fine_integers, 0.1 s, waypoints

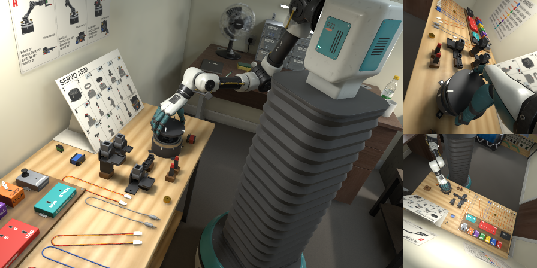R 418 -298 104, 3 0 -100, 96 26 3, 96, tips 15 -21 119, 22 112 121, 5 112 122, -12 108 120, -28 105 102. Base. Camera 897 582 758, -49 -68 -55, -86 48 17
41791,-29814,10437,18897,24781,384,9600,1535,-2125,11868,2161,11173,12068,463,11163,12236,-1238,10831,12047,-2824,10456,10211,0,0,0

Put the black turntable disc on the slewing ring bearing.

41881,-29577,8888,18916,24826,336,9600,1175,-467,12283,2037,8709,12650,431,9857,12450,-1174,10482,12142,-2823,10454,10217,6,44,-1
